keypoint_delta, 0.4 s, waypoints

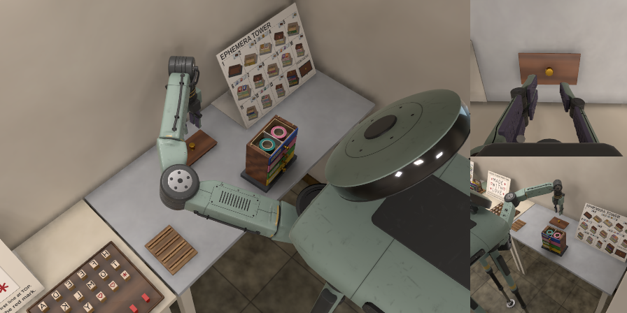R -146 1064 912, 1 100 0, -68 0 -74, 36. Base. Camera 2005, 0 81 59, 100 0 0

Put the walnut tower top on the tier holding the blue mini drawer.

R499598499499500501498500501 B500500500
